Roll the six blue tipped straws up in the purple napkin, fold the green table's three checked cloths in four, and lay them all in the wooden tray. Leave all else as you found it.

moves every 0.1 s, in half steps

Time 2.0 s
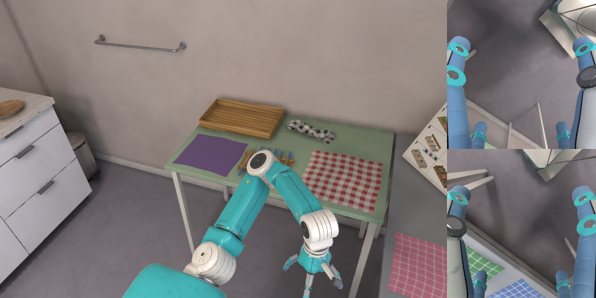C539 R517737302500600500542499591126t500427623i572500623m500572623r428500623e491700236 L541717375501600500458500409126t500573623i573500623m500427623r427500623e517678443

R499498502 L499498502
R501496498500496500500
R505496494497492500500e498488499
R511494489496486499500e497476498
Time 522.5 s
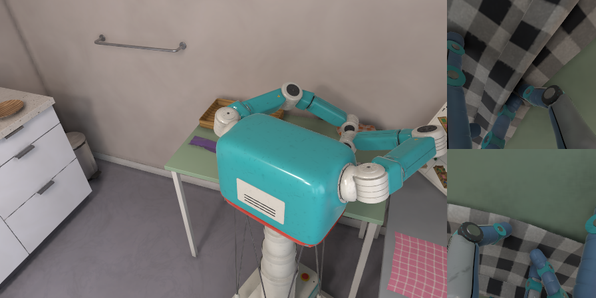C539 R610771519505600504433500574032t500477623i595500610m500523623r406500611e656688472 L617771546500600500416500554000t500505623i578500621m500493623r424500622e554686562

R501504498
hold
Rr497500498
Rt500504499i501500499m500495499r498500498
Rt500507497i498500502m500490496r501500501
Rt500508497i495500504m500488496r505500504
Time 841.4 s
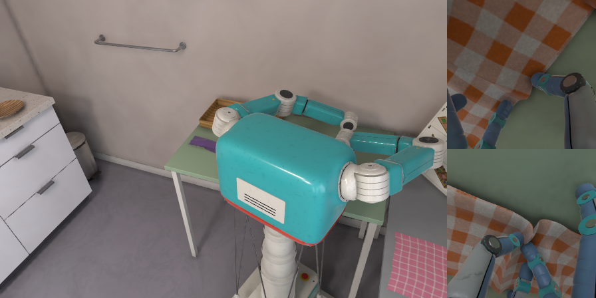C539 R604767520504600508434496575000t500494624i575500622m500508623r425500622e656698470 L616770547499600499416500555034t500524623i596500608m500476623r405500610e549696566

R500490500 L496498495
L498498496
hold
hold
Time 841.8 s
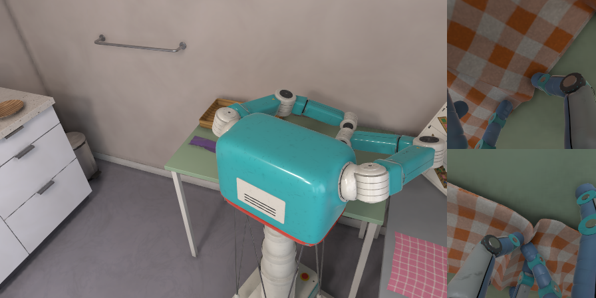C539 R604766520504600508435496576000t500494624i575500622m500508623r425500622e656697470 L616770547499600499417500556034t500524623i596500608m500476623r405500610e549696566

hold
L498498499
L498500499
L498502499
L498502499
L498502499
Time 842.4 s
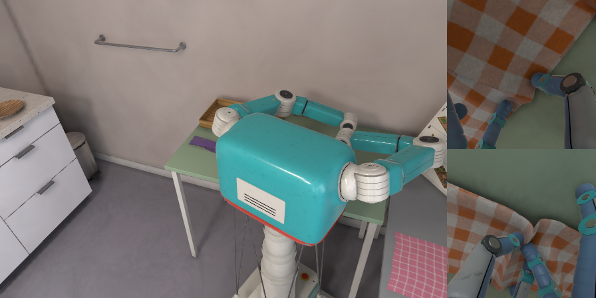C539 R604766520504600508435496576000t500494624i575500622m500508623r425500622e656697470 L616771547499600498417500556034t500524623i596500608m500476623r405500610e549697566

L498504499
L498504499
L498504499
hold
L498502499
hold
Lt500501501
Lm500499500
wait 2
Lt500495500m500504500
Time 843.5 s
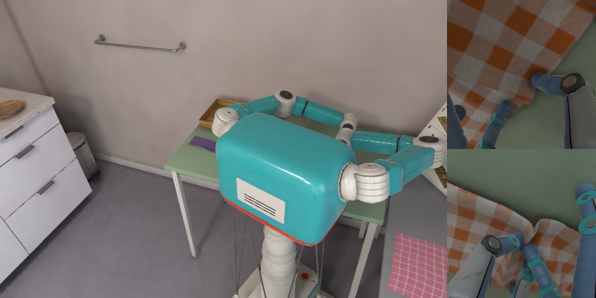C539 R604766520504600508435496576000t500494624i575500622m500508623r425500622e656697470 L616771547499600499417500556034t500523623i596500608m500476623r405500610e549697566

hold
Lt500495500m500504500
Lt500495500m500504500
Lt500496500m500504500
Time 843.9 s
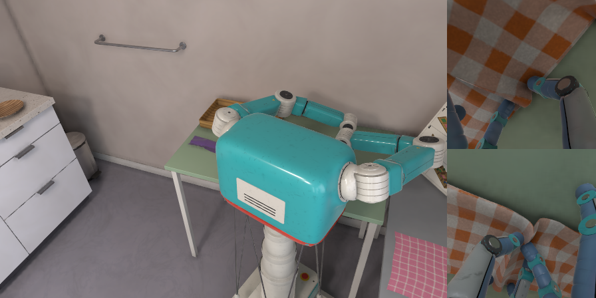C539 R604766520504600508435496576000t500494624i575500622m500508623r425500622e656697470 L616771547499600499417500556025t500518623i596500608m500480623r405500610e549697566

Lt500496500m500504500
Lt500496500m500504500
Lt500496500m500504500
Lt500496500m500504500
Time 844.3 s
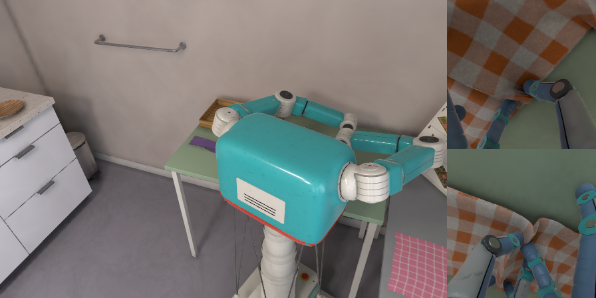C539 R604766520504600508435496576000t500494624i575500622m500508623r425500622e656697470 L616771547499600499417500556014t500512623i596500608m500485623r405500610e549697566

Lt500496501m500504501
Lt500496501m500504501
Lt500496500m500505500
Lt500494499m500506499
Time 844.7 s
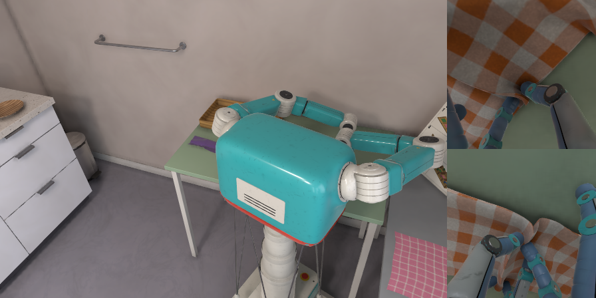C539 R604766520504600508435496576000t500494624i575500622m500508623r425500622e656697470 L616771547500600499417500556008t500508624i596500608m500487624r405500610e549697566

Lt500494499m500507499
L497504500499500502500t500498499m500503499
L498504499t500486491i499500501m500520488r500500499
L498502499t500474480i498500502m500535470r502500502
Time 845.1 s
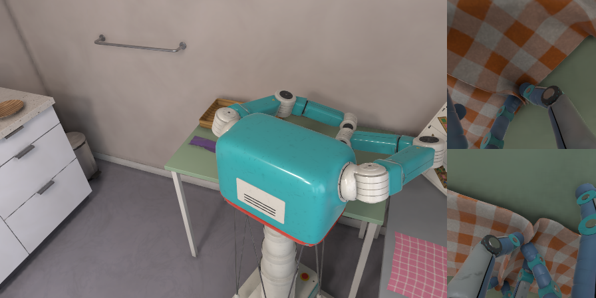C539 R604766520504600508435496576000t500494624i575500622m500508623r425500622e656697470 L616771547499600498417500556002t500506623i596500608m500490623r405500610e549697566

Lt500468470i496500504m500542455r505500504
L498502499i495500504r505500504
Lt500469471i495500504m500541456r505500504
Li495500504r505500504
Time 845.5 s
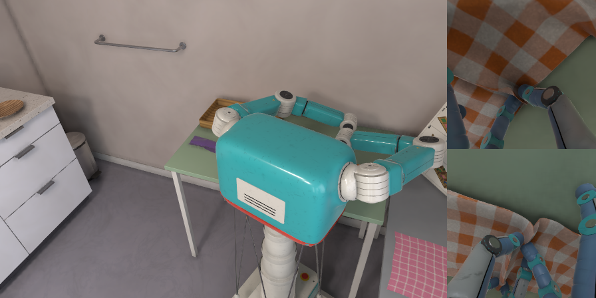C539 R604766520504600508435496576000t500494624i575500622m500508623r425500622e656697470 L616771547499600498417500556000t500504623i591500613m500491623r411500615e549697566

Li494500504
hold
Li494500504
Li494500503
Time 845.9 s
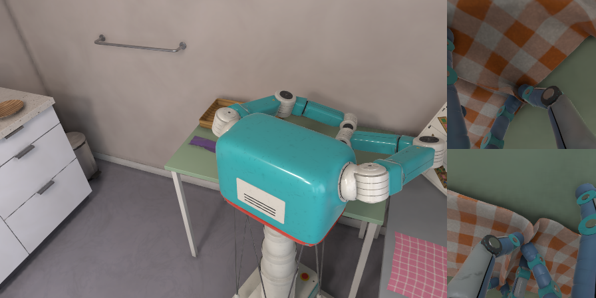C539 R604766520504600508435496576000t500494624i575500622m500508623r425500622e656697470 L616771547499600498417500556000t500504623i586500616m500491623r414500617e549697566

Li494500503m500541457
Li494500503
L498504499i495500503
hold
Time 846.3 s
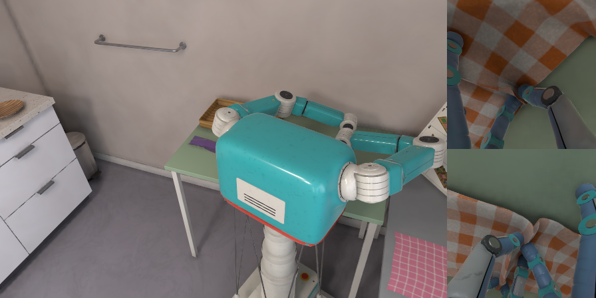C539 R604766520504600508435496576000t500494624i575500622m500508623r425500622e656697470 L616771547499600498417500556000t500504623i579500620m500491623r415500617e549697566

L498502499
hold
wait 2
R498494499 L498498499
R498492499501498498500 L498492499t500471475m500539462
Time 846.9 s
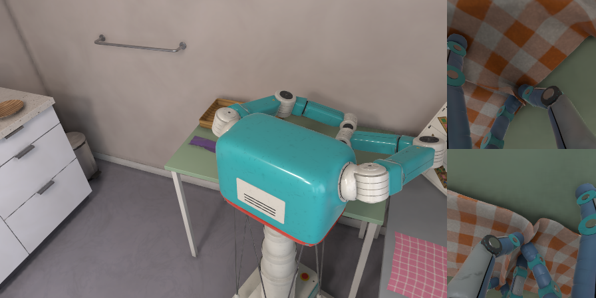C539 R604766520504600508435496576000t500494624i575500622m500508623r425500622e656697470 L616771547499600498417500556000t500504623i576500622m500491623r415500617e549697566

R498488499 L500484500497500500500t500473478m500537467
R500484497501496498500 L500476500t500474479m500536469
R500480497503496500500 L498472499496500502500t500475481m500535471
R498480499503496500500 L498472499496500502500t500476481m500534472
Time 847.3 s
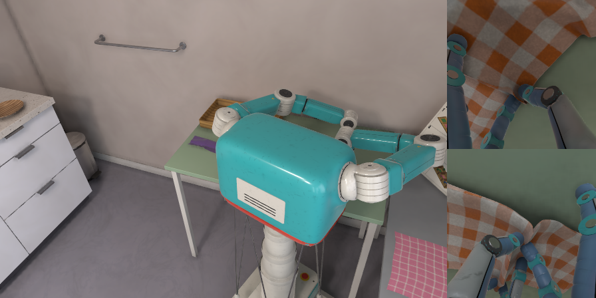C539 R604763520504599509433496574000t500494624i575500622m500508623r425500622e657695470 L616767547498600496417501556000t500505623i576500622m500491623r415500617e549695567

R497480500501494498500 L500472500496500502500t500477482m500533473
R497480500501494498500 L500470500t500477483m500533474
R498480499501496498500 L498470499496500502500m500532474
R500480497501496498500 L498470499m500532475
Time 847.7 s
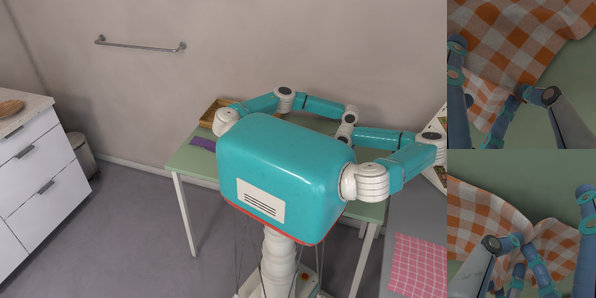C539 R604759520505599510430496571000t500494624i575500622m500508623r425500622e657693470 L616761547497600493417501556000t500505623i576500622m500491623r415500617e549693567

R498482499501496498500 L500472500497500500500t500478483
R498484499500496500500 L498476499496500502500
R498486499500496500500 L498482499
R498490499 L500486500t500478484
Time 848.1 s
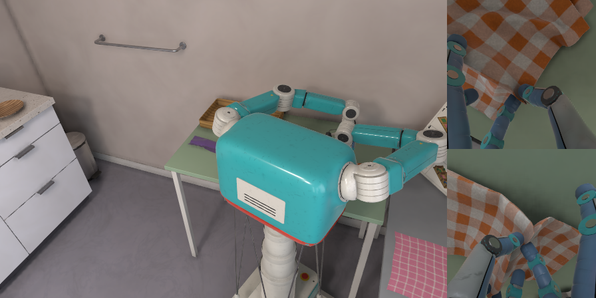C539 R604756520505599511428496569000t500494624i575500622m500508623r425500622e657691470 L616757547496599491417502556000t500505623i576500622m500491623r415500617e548691568

R498492499
L498494499
hold
Lm500531476
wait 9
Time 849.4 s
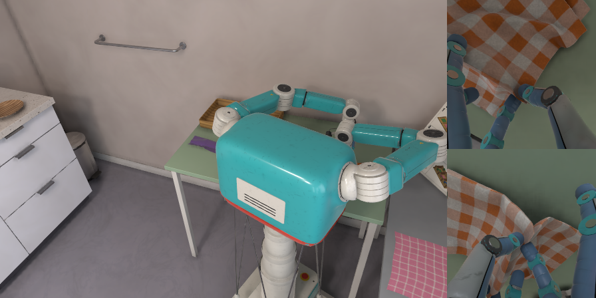C539 R604755520505599511428496569000t500494624i575500622m500508623r425500622e657691470 L616756547496599491417502556000t500505623i576500622m500491623r415500617e548690568

R500490500500498500500 L498490499500498500500
R501482498500496500500 L497482500500496500500
R501474498501496498500 L496472502500496500500
R500468500500494500500 L494466501500494500500
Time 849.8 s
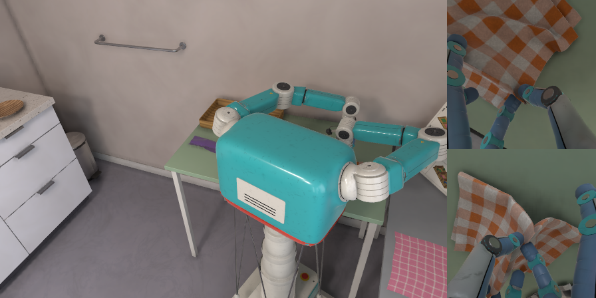C539 R604751520505599511426496567000t500494624i575500622m500508623r425500622e658689469 L616752547496599491415502553000t500505623i576500622m500491623r415500617e548689569

R502460501500492500500 L493460502500492500500e493474509
R502456501500492500500 L495456504500492500500e494470508
R502456501500492500500 L495456504500492500500
R502458501500492500500 L495458504500492500500
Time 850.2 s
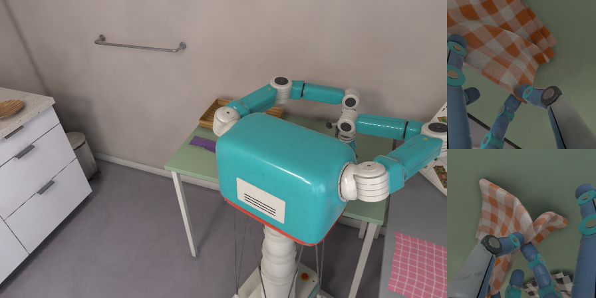C539 R605744521504599512422496563000t500494624i575500622m500508623r425500622e658683469 L615744548497599490413502549000t500505623i576500622m500491623r415500617e546683571

R502458504500492500500 L494458505500490500500
R504462505500490500500 L491460505498490499500
R504464505501490498500 L491464508498488499500
R502468507500488497500 L491468508500488500500
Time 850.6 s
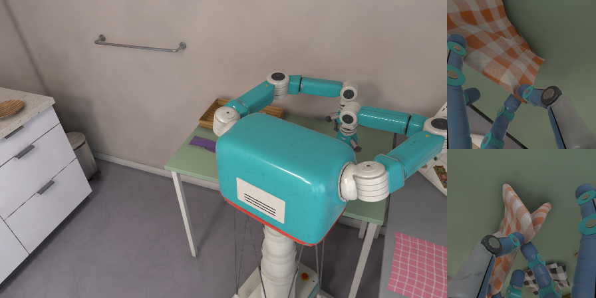C539 R606735522504599512417497556000t500494624i575500622m500508623r425500622e658678468 L613735550498599489408503540000t500505623i576500622m500491623r415500617e544679573

R503472510500486497500 L490472510500488500500
R501474511501486498500 L489474511500486497500
R503476512501486498500 L487474513500486497500
R504476511500486497500 L490476513500486497500
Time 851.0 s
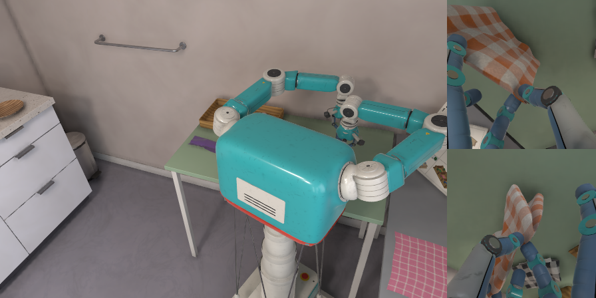C539 R606730525504599513412497548000t500494624i575500622m500508623r425500622e658675468 L611731553500599489405504532000t500505623i576500622m500491623r415500617e541676576

R504476511500486497500 L490476513500486497500
R503476512500486497500e494482505 L487476513500486497500
R501476511500486497500 L487476513501484498500
R503476512500486497500 L487476513501484498500e485480509
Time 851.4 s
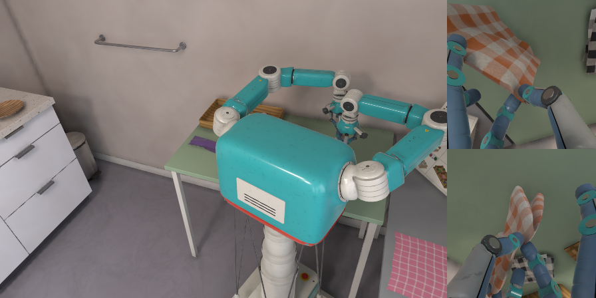C539 R608725528505599513407500537000t500494624i575500622m500508623r425500622e657672469 L609725556504599490402506519000t500505623i576500622m500491623r415500617e537674579

R503476512500484497500 L489476511500486497500
R503476512500484497500 L487476513500486497500
R503478512500486497500 L489476514498486499500
R503478512501486498500 L489478514500486497500
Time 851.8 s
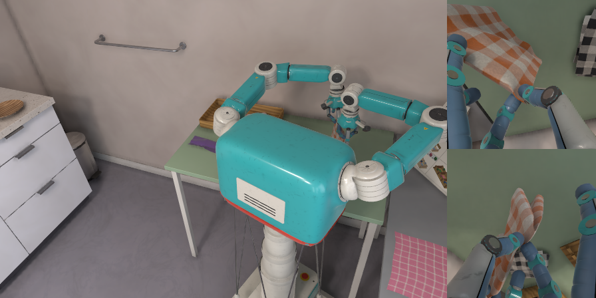C539 R609720531505599513403502526000t500494624i575500622m500508623r425500622e655670471 L607721560507599490401508509000t500505623i576500622m500491623r415500617e533670581

R502480517501486498500 L489482514500486497500
R501484518501486496500 L487484517500486497500
R501488521501486496500 L485486519501486496500
R502488524501486496500 L487488520502484497500
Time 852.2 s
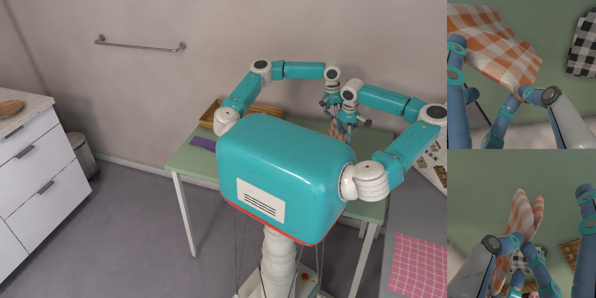C539 R609718536506599514401504515000t500494624i575500622m500508623r425500622e654669473 L604718564511599491401511498000t500505623i576500622m500491623r415500617e528669584

R500490526502486497500 L487490520502486497500
R499492527502486497500 L486492522501486496500
R499492527501486496500 L486492522501486496500
R499492527501486496500 L486492522502486497500
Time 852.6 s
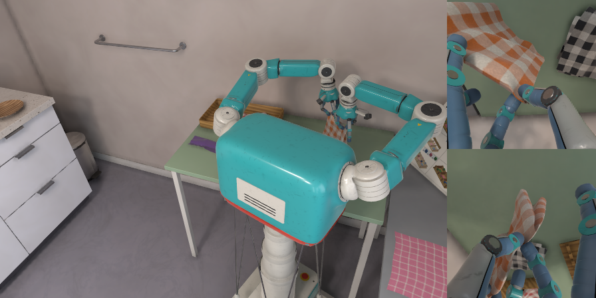C539 R610716542507599515400507504000t500494624i575500622m500508623r425500622e651668476 L602717569515599494402514487000t500504623i576500622m500491623r415500617e523668587

R500492526502486497500 L486492522502486497500
R500492526504486495500 L486492522501486496500
R499492527502486494500 L487492523501486496500
R499492527501486496500 L486492522501486496500
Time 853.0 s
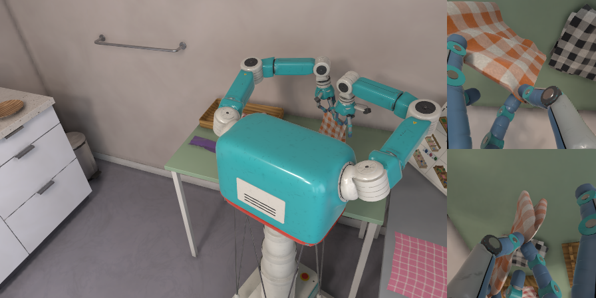C539 R610715547509598517401510495000t500494624i575500622m500508623r425500622e648668479 L599716574518598496404516478000t500504623i576500622m500491623r415500617e519667589

R500492523502488497500 L487492520500486497500
R500492520502488497500 L489492517501488498500
R499494517501490498500 L492494514501492498500e486488502
R499496512501494498500 L493494509501494498500e489490501
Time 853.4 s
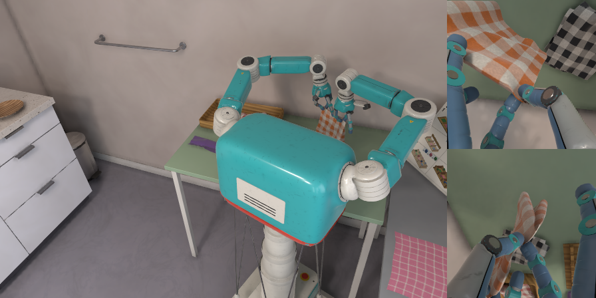C539 R610714552509598519402512486000t500494624i575500622m500508623r425500622e646668482 L597715578520598498406518470000t500504623i576500622m500491623r415500617e515666590

R499496504
hold
hold
L498498499
R498496499
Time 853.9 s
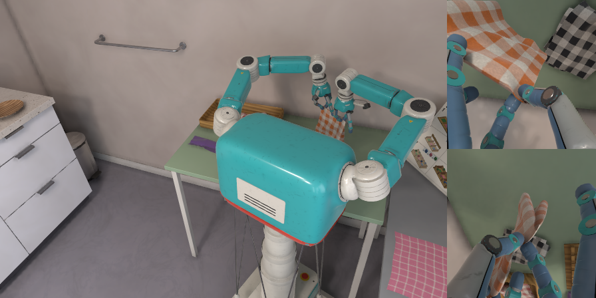C539 R610714553509598519402512485000t500494624i575500622m500508623r425500622e645668482 L597715579520598499407519469000t500504623i576500622m500491623r415500617e515666590

hold
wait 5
B497500500
B487500500
B475500500
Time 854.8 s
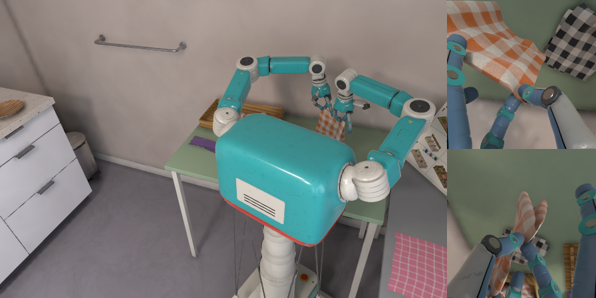C539 R609715552509598519402512485000t500494624i575500622m500508623r425500622e644668480 L596715578520598498407518468000t500504623i576500622m500491623r415500617e513666588

B463500500
B453500500
B445500500
B441500500
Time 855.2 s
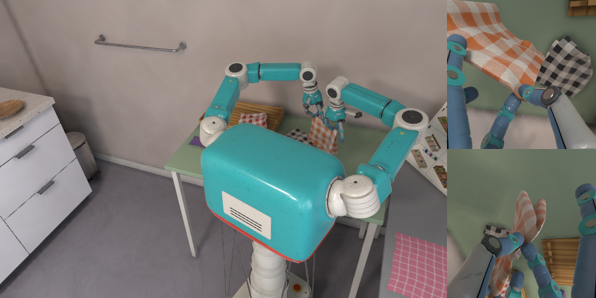C539 R596714536509598519402512485000t500494624i575500622m500508623r425500622e630668465 L582715562520598499407518469000t500504623i576500622m500491623r415500617e499666573

B440500500
B441500500
B447500500
B455500500
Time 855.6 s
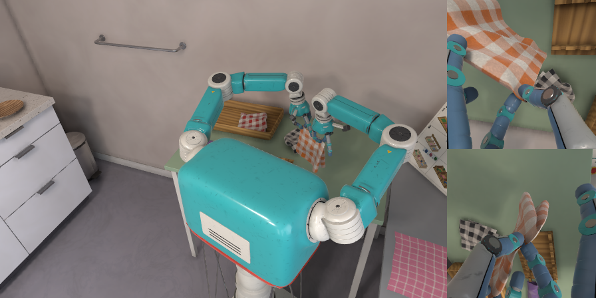C539 R579714517510598520402513485000t500494624i575500622m500508623r425500622e614668447 L565714543520598499407519469000t500504623i576500622m500491623r415500617e483666555

B465500500
B479500500
B492500501
B498500505
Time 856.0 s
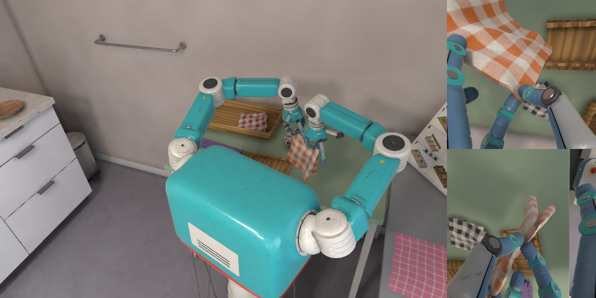C539 R572714510510598520402513485000t500494624i575500622m500508623r425500622e607668439 L559714535520598499407519469000t500504623i576500622m500491623r415500617e477666547

B500500512
B501500521
B501501528
L497498500 B501502535
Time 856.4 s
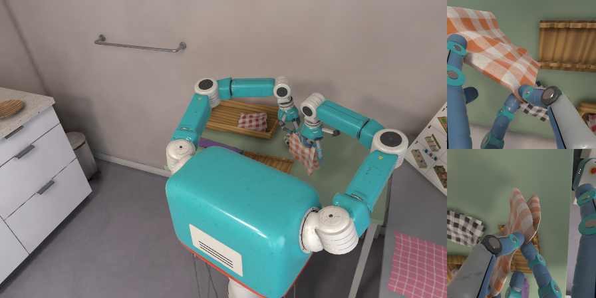C539 R568714513508598520403512480000t500494624i575500622m500508623r425500622e607668445 L553714538520598500409519464000t500504623i576500622m500491623r415500617e470666545

R499498502 B501503541
B501504546
R498498499500498500500 B500506551
R498498499 B500508556
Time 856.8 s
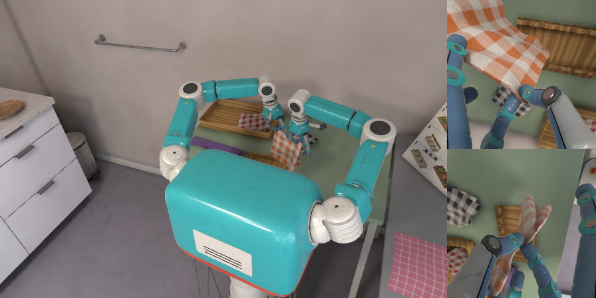C539 R556714523505598521407512466000t500494624i575500622m500508623r425500622e604668460 L538715545520598503415519451000t500504623i576500622m500491623r415500617e454666540

L498496499 B500510562
B500512565
L498498499 B500515569
B500518571
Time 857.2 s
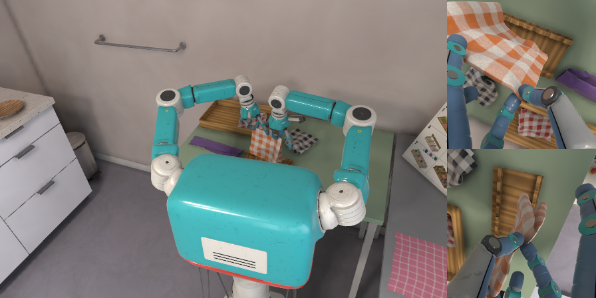C539 R536714532501598522416512447000t500494624i575500622m500508623r425500622e596668481 L513715551519598507427519434000t500504623i576500622m500491623r415500617e433666529

L498498499 B500521571
B500524574
R498498499 L500498500500498500500 B501526579
L498496499 B502529582
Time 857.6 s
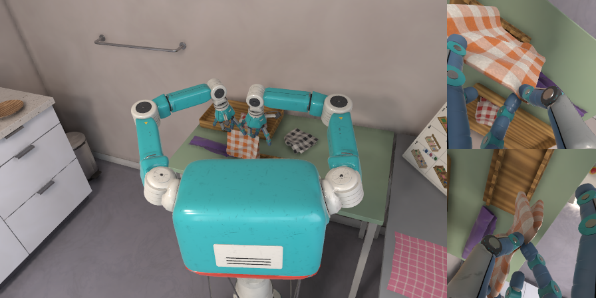C539 R512714538496598521431512429000t500494624i575500622m500508623r425500622e582668502 L486715550517598511444519419000t500504623i576500622m500491623r415500617e412666510

B503532579
B505535577
R500496500 B506538569
B506542558
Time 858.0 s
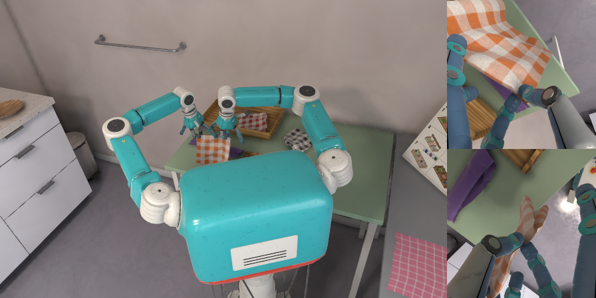C539 R481714538490598519453512413000t500494624i575500622m500508623r425500622e559668523 L453715543513598515469519407000t500504623i576500622m500491623r415500617e394666484

B506544552
B505547548
B504550543
L500498500 B504552540
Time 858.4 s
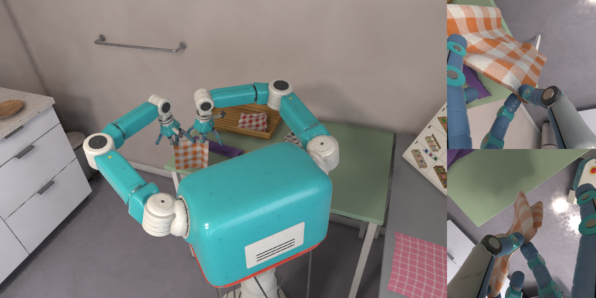C539 R461714535487598517470512405000t500494624i575500622m500508623r425500622e538668536 L433715535510598517488519403000t500504623i576500622m500491623r415500617e385666463

B504554534
B503557529
B502559523
R501498498 B502561516
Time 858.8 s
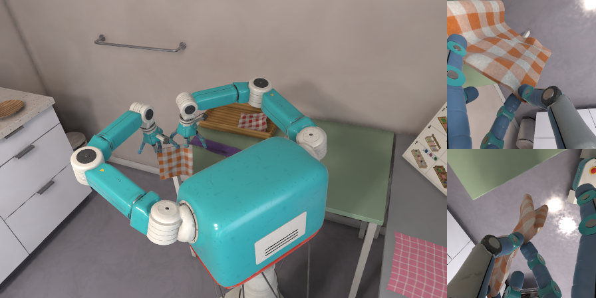C539 R443714529484598514488512401000t500494624i575500622m500508623r425500622e521668544 L414715523507598519506519402000t500504623i576500622m500491623r415500617e381666447

B501562509
L503498500 B500564503
L506496499500502500500 B499564502
B499565503
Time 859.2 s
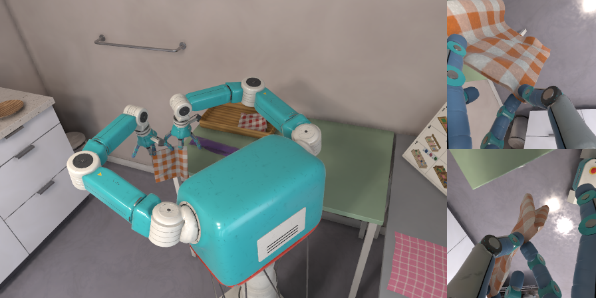C539 R438714528483598513492512401000t500494624i575500622m500508623r425500622e515668546 L411715521506598519509519402000t500504623i576500622m500491623r415500617e380666443

B500565500
R501498498 B505565487
B514566464
R502498504500502500500 L502500504 B523565445
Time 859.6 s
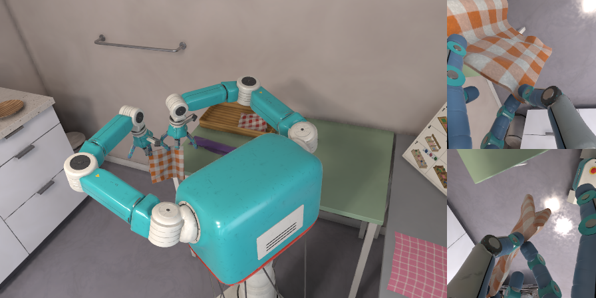C539 R434714530483598513494513401000t500494624i575500622m500508623r425500622e511668549 L407714522506598520511519402000t500504623i576500622m500491623r415500617e378666444

R502498504 L502500504 B530563429
B536560418
R502498501 L502498501 B542556410
R502500504 B547552403
